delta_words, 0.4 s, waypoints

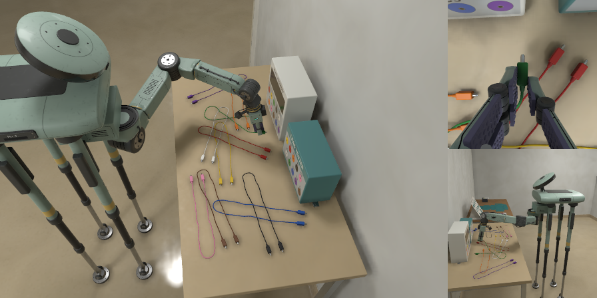R 163 1092 1021, 24 97 2, 8 0 -100, 12. Base. Camera 1175, 0 77 64, 100 0 0

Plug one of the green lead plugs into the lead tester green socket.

R right 43 down 12 near 149 ccw 4 close 11
